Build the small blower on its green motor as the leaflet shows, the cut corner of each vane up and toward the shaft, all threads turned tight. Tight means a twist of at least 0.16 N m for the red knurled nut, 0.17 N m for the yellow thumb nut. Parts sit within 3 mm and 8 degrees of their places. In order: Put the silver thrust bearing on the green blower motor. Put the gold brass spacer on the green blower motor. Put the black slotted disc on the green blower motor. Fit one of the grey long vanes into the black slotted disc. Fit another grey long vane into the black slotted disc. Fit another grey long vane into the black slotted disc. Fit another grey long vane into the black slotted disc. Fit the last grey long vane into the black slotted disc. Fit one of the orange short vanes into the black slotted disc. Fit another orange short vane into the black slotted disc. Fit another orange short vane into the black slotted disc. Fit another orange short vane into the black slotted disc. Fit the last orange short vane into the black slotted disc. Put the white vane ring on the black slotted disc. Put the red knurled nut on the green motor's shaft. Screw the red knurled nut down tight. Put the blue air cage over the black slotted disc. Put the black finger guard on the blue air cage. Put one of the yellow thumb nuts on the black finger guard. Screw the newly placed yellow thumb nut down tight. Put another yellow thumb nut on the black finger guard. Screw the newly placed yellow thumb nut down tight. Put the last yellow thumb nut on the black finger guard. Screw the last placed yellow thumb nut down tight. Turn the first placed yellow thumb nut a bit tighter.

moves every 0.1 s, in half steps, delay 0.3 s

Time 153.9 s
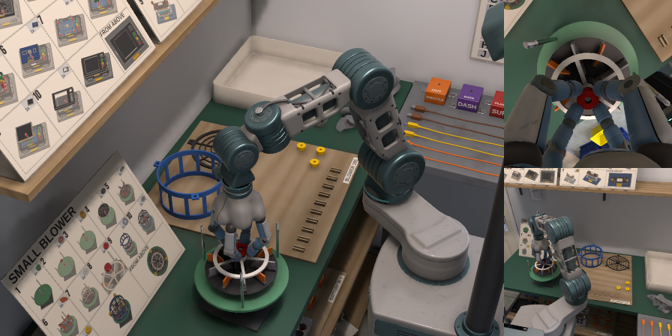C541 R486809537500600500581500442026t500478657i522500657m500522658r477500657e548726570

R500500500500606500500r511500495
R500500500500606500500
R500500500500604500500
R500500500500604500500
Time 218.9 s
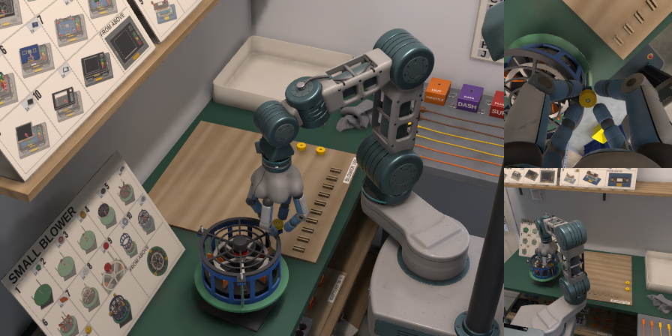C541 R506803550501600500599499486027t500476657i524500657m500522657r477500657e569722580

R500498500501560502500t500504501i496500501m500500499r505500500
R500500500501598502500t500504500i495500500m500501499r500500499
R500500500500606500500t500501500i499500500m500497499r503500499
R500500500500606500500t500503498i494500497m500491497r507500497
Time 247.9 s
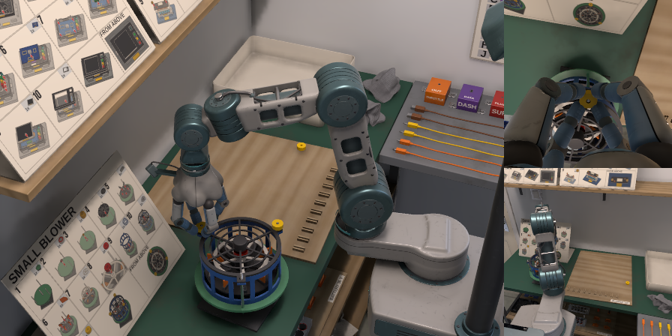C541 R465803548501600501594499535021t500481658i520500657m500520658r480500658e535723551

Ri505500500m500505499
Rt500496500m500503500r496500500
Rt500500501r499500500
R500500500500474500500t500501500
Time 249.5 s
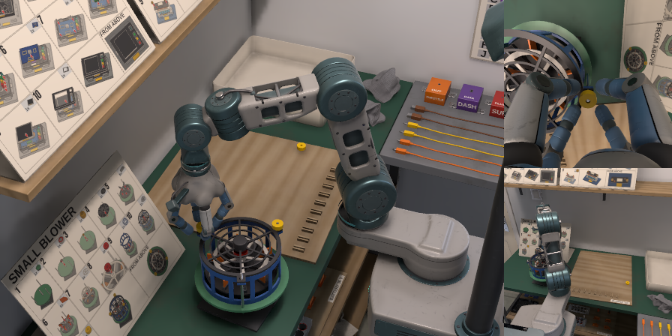C541 R466803548500600501440500580037t500473657i528500658m500528658r472500658e535724559

R500498500497390499500
R500500500497390499500
R500500500500392500500
R500500500500392500500
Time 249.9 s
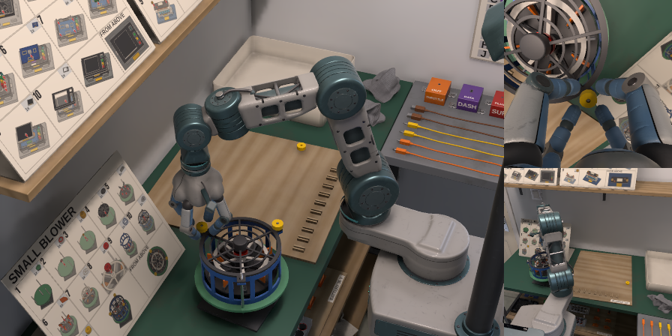C541 R465803548501600500401501512037t500473657i528500658m500528658r472500658e535725561

R500500500500392500500
R500500500499392498500
R500500500499390498500
R500500500500390500500
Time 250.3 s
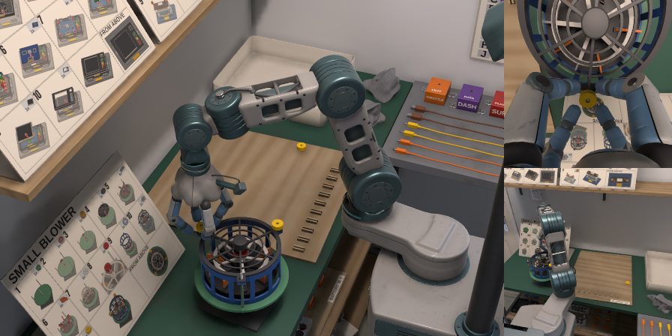C541 R465803548500600500417501445037t500473657i528500658m500528658r472500658e535726563

R500500500500392500500
R500500500499392498500
R500500500499390498500
R500500500498390501500
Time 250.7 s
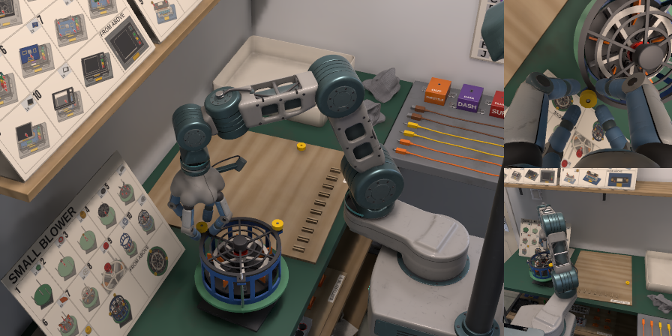C541 R465803548501600501483501401037t500473657i528500658m500528658r472500658e534726564

R500500500498392501500
R500500500500392500500t500504500i494500500m500495500r505500500
R500500500500392500500
R502498499499390498500t500504500i494500500m500495500r505500500
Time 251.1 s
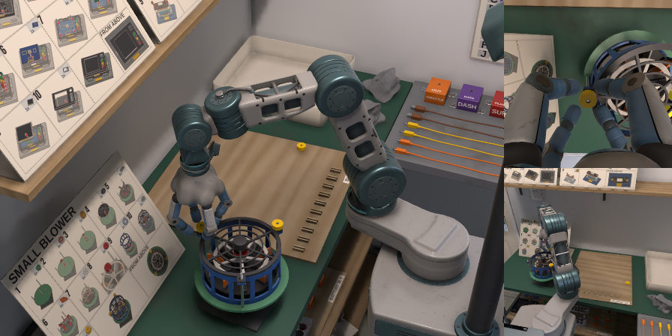C541 R465803548501600500560500420037t500473657i528500658m500528658r472500658e534727565

R500498500499390498500t500505500i494500499m500495500r505500500
R500500500500440500500i494500499m500495500r505500500
R500502500501526502500t500505500i497500500m500495500r505500500e501504506
R500500500501586502500t500501500i498500499m500498499r501500499
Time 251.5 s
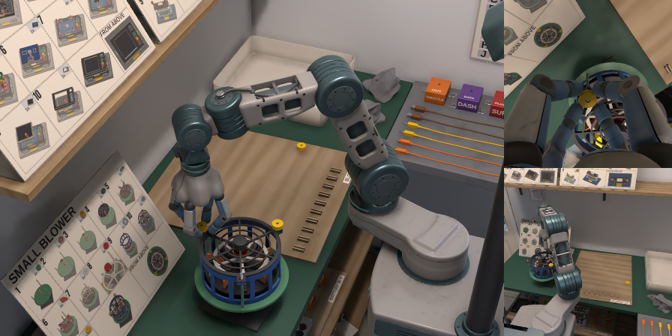C541 R465803548501600501600499495024t500479657i520500658m500522658r478500658e534728566

R500500500500608500500t500503498i493500496m500494497r505500497
R500500500500610500500t500505497i489500495m500490495r510500495
R500500500501610502500t500507496i487500494m500488494r512500494
R500500500501610502500
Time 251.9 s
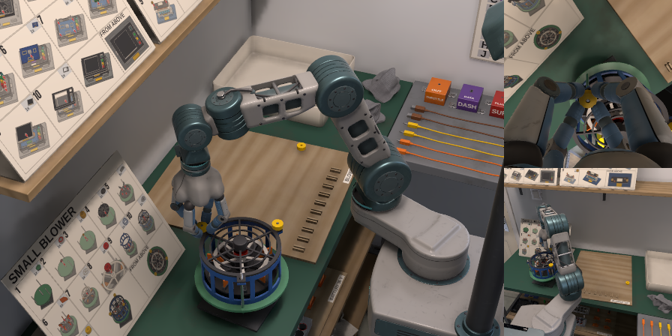C541 R465803548501600501585500447021t500480657i519500658m500520658r480500657e534728566

R500498500500610500500
R500498500500608500500
R500498500501608502500r511500495
R500498500501610502500
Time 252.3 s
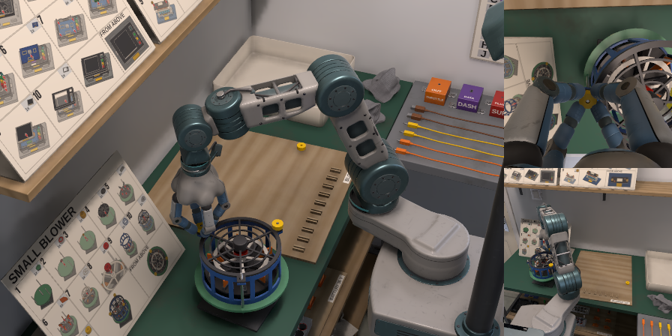C541 R465803548501600500520500402019t500481656i518500657m500519657r481500657e534727565

R500498500500610500500
R498498501500608500500
R500498500502608499500
R500498500502610499500
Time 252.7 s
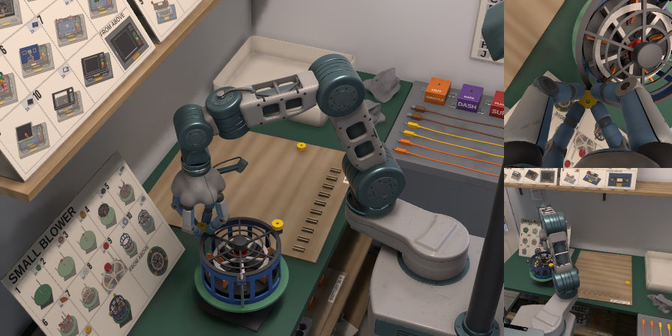C541 R465803548500600500443500418019t500481656i518500657m500519657r481500657e534726564

R500498500500610500500
R500498500501608502500
R500498500501608502500
R500498500501610502500
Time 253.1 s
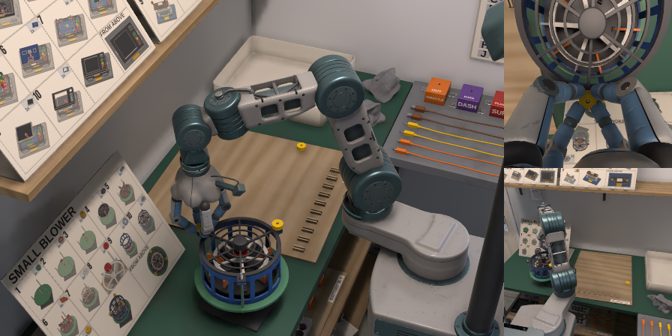C541 R465803548501600500401501485019t500481656i518500657m500519657r481500657e534725562

R500498500500610500500
R500498500500608500500
R500498500503608501500e502500495
R500498500503610501500
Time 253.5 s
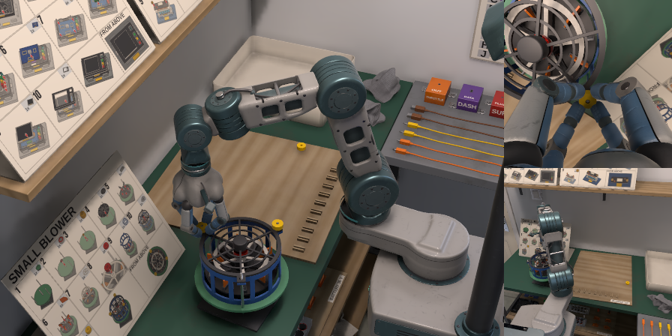C541 R465803548500600500421500562019t500481656i518500657m500519657r481500657e535724560

R501498502500610500500
R500498500500608500500
R500498500501608502500
R500498500501608502500
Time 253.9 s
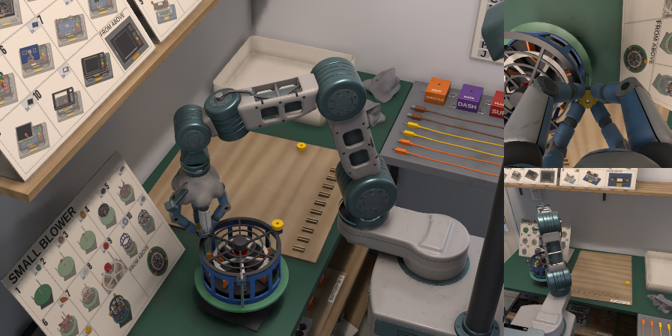C541 R465804548501600501491500600019t500481656i518500657m500519657r481500657e535724558

R500498500501610502500
R500498500503610501500t500503499i494500497m500495497r506500497
R500498500502608499500t500499500i499500500m500499500r499500500
R500498500500584500500t500498500i502500500m500502500r498500500
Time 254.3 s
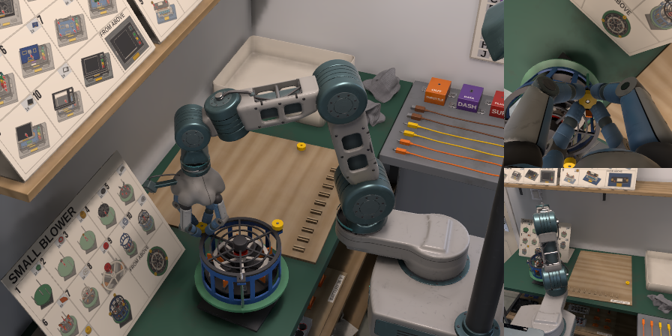C541 R465804548500600501573499568019t500481656i518500657m500519657r481500657e535724554

R500500500500542500500t500496500i504500500m500504500r496500500
R502500499t500493500i508500499m500507499r494500499
Rt500495501i507500500m500506500r494500500
Rt500497501
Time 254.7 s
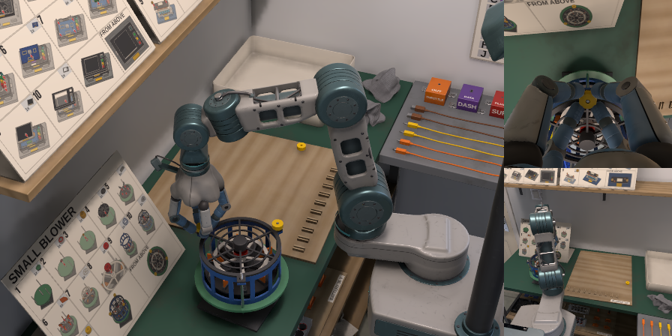C541 R465803548501600500597499526025t500478656i521500657m500522657r477500657e535724552

Rt500498501
R500500500500492500500t500499500
R500500500500454500500
R500500500500414500500
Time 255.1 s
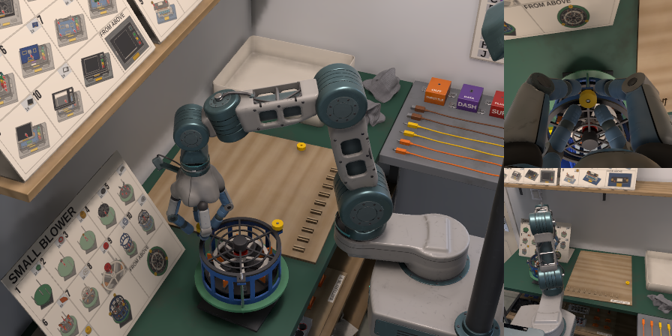C541 R465803548501600500596499526035t500473657i527500657m500527657r473500657e535724551

R500500500500396500500
R501500502497392499500
R501500502497392499500e499502523
R500500500500392500500
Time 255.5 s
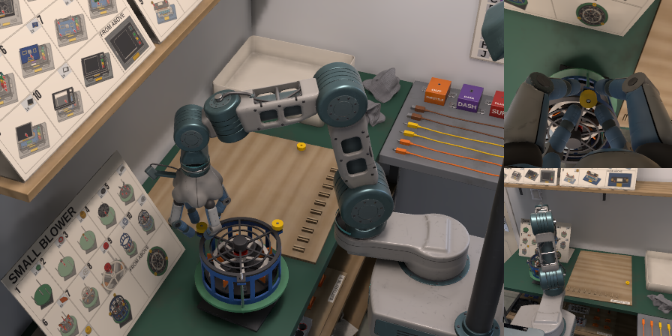C541 R465803547501600501570499571035t500473657i527500657m500527657r473500657e535724553

R500498500500390500500
R500500500499390498500
R498500501497392499500
R498500501497392499500
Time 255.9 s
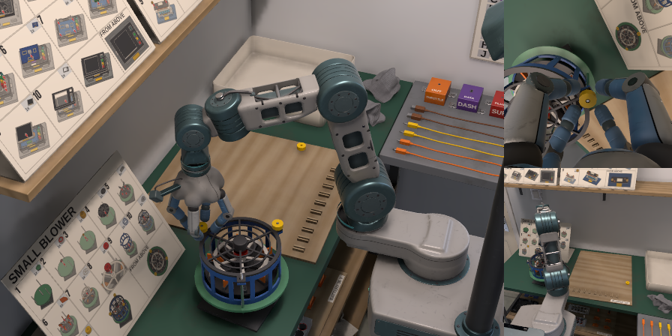C541 R465803547500600501486499599035t500473657i527500657m500527657r473500657e535724557

R500500500499392498500
R502500499499390498500
R500500500499390498500
R501500502498392501500
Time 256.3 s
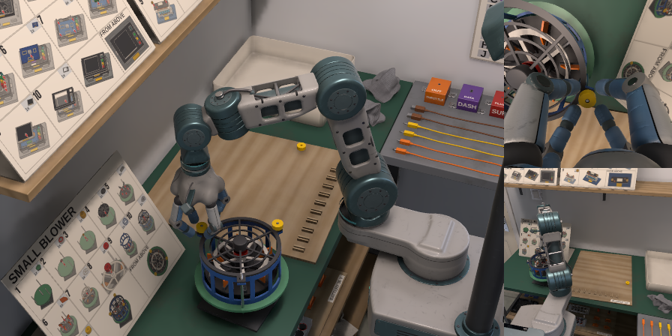C541 R465803548501600500425500566035t500473657i527500657m500527657r473500657e535725560

R500500500498392501500
R500498500499392498500
R500500500499392498500
R500502500500392500500
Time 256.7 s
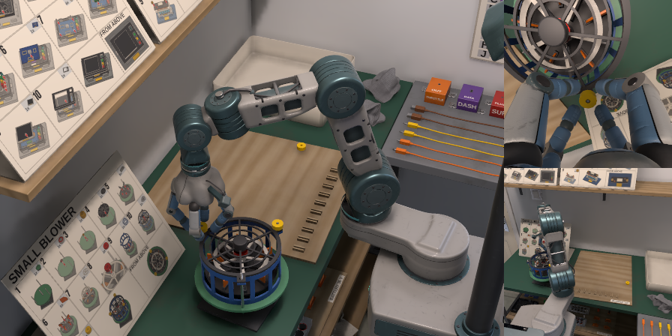C541 R466803548501600500402501481035t500473657i527500657m500527657r473500657e535725562

R501500502500392500500
R500498500499390498500
R499500498499390498500
R500500500500392500500
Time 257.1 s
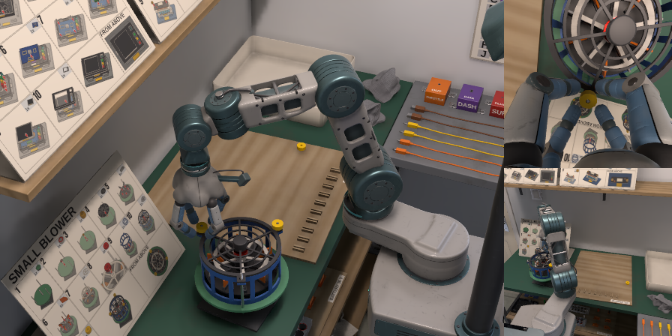C541 R465803548501600500437501422035t500473657i527500657m500527657r473500657e534726563

R500498500498392501500
R500500500497392499500e500508512
R500502500499392498500
R501500502500392500500t500504500i495500500m500496500r504500500
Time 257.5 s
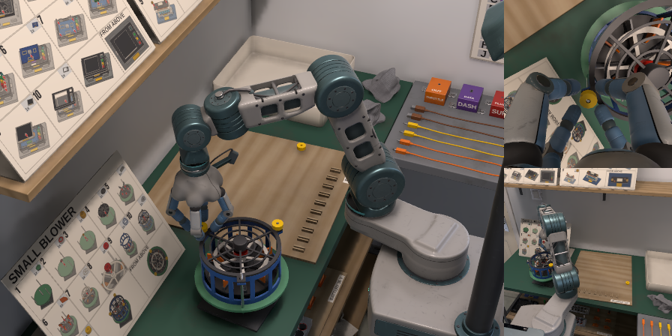C541 R465803548501600500524500403035t500473657i527500657m500527657r473500657e534727564

R500498500500390500500
R500500500500390500500t500505500i495500500m500495500r504500500
R500500500497392499500t500505500i495500500m500496500r504500500
R500500500497406499500t500505500i495500500m500496500r504500500
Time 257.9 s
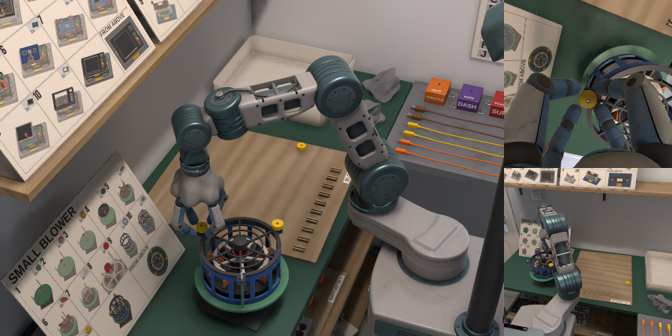C541 R465803548501600501581500442030t500476657i524500657m500525657r475500657e534728566

R500500500500480500500t500505500i495500500m500495500r504500500
R502500499501562502500t500501500i499500500m500499500r501500500
R502500499501602502500t500503498i495500497m500495497r505500498
R500500500500610500500t500506497i490500495m500491495r508500496
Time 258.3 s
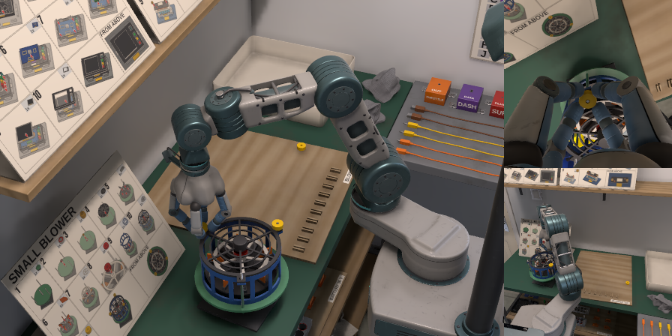C541 R465803548501600501600499492022t500480658i520500658m500521658r478500658e533728566

R500500500502610499500t500508496i487500494m500489495r511500495
R500498500503610501500
R500498500501610502500e501500502
R500498500500608500500i489500494
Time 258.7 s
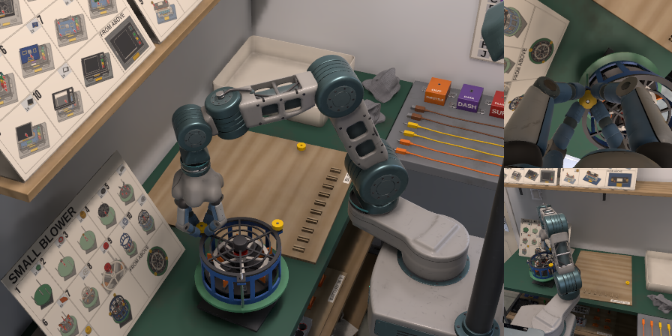C541 R465804548501600501565500424019t500481657i519500657m500519657r481500657e534727565

R500498500500608500500
R500498500500610500500
R500498500501610502500
R500498500503608501500
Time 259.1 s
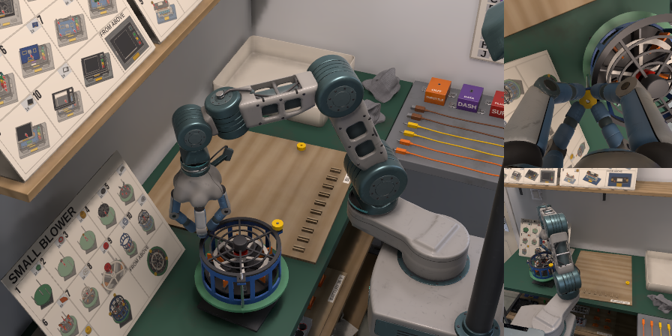C541 R465804548501600500490500400019t500481657i518500657m500519657r481500657e534727565

R500498500502608499500
R500498500500610500500
R500498500501610502500
R500498500501608502500
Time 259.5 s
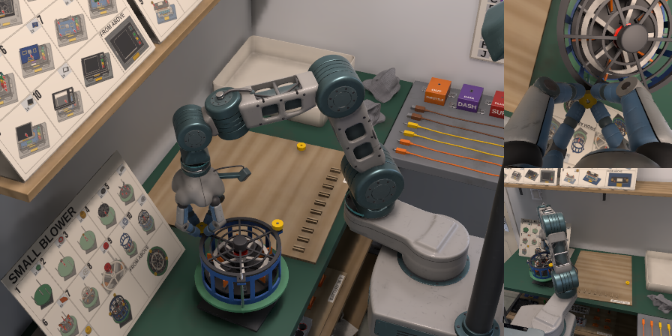C541 R465804548501600501421501439019t500481657i518500657m500519657r481500657e534726563

R500498500500608500500
R500498500500610500500
R500498500500610500500
R501498502501608502500e502498495
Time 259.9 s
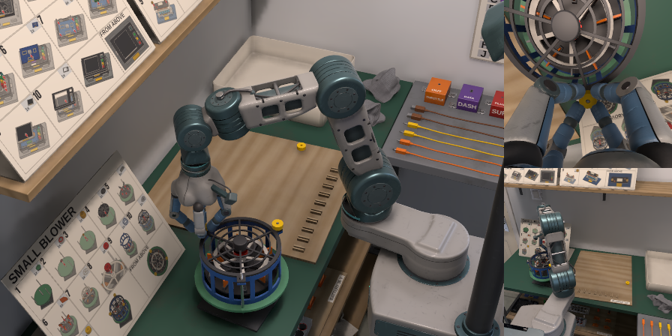C541 R465804548501600500401501515019t500481657i518500657m500519657r481500657e535725561

R501498502503608501500
R501498502500610500500
R500498500500610500500
R500498500501608502500
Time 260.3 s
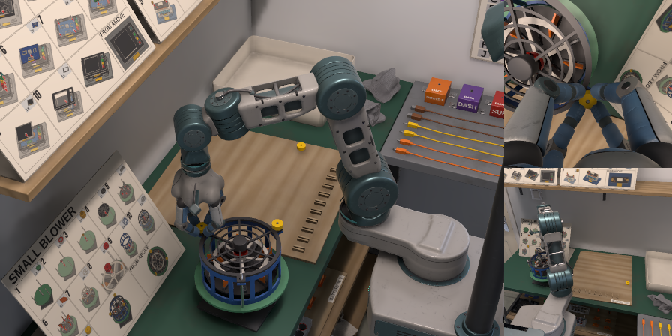C541 R465804548500600501443500582019t500481657i519500657m500519657r481500657e535725559

R500498500503608501500
R500498500503610501500
R500498500500610500500
R501498502501608502500t500505497i492499496m500492496r507499496e501498493
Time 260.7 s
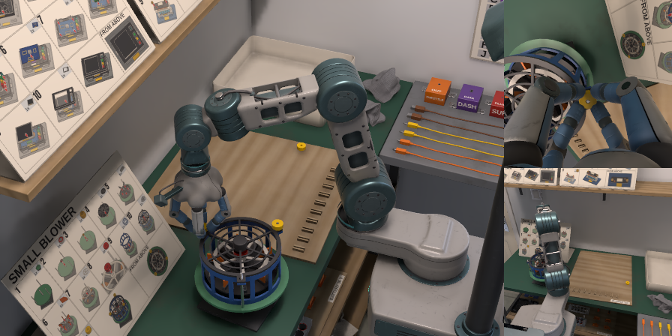C541 R465804548500600501520499598019t500481657i518500657m500519657r481500657e535724556

R501498502501608502500t500502499i497500499m500497499r502500499
R500498500501602502500t500499500i501500500m500501500r499500500
R500498500500564500500t500497500i503500500m500503500r497500500
R500498500502522499500t500495500i505500500m500505500r495500500
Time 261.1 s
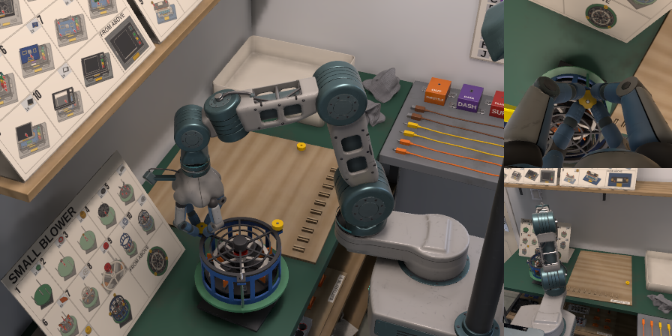C541 R465804548500600501585499553019t500481657i519500657m500519657r480500657e535724554

Rt500493500i507500500m500507500r493500500
R502500499500500500500m500505500r495500500
hold
Rm500501500
